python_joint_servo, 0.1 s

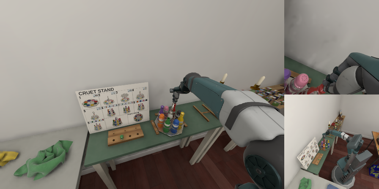R joints -24 13 87 43 0, 583 253 173, 0 0 -100, 91 41 0, 0, tips 14 40 125, 23 48 125, 7 50 125. Torso joints 399. Base. Camera 19 214 570, 74 38 -55, 46 -89 0
arm.servo_j([-0.424, 0.223, 1.522, 0.752, 0.001])
arm.gripper.move(0.000)
arm.move_thumb(0.014, 0.040, 0.125)
arm.move_index(0.023, 0.048, 0.125)
arm.move_middle(0.007, 0.050, 0.125)
torso.move(0.399)
base.move(0.000, 0.000, 0.000)

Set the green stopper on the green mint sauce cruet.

arm.servo_j([-0.437, 0.221, 1.461, 0.814, 0.001])
arm.gripper.move(0.004)
arm.move_thumb(0.014, 0.033, 0.125)
arm.move_index(0.025, 0.060, 0.127)
arm.move_middle(0.007, 0.059, 0.125)
